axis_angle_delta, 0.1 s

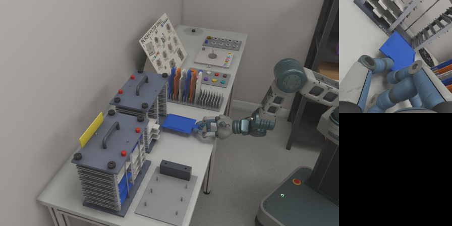R 531 -458 37, 49 -82 -28, -86 -51 0, 22, tips 0 -19 159, -8 0 142, 0 23 156, 23 0 99. Base. Camera 1333 257 951, -52 -59 -62, -75 66 1

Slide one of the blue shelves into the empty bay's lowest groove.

position: 0.0 0.0 0.1; rotation: 0.64 0.31 0.71 0.7; gripper: 0.7; thumb: 0.0 1.4 -0.7; index: 1.3 0.0 1.0; middle: 0.0 -1.9 -1.0; ring: 0.0 0.0 0.0
base: 0.0 0.0 0.0
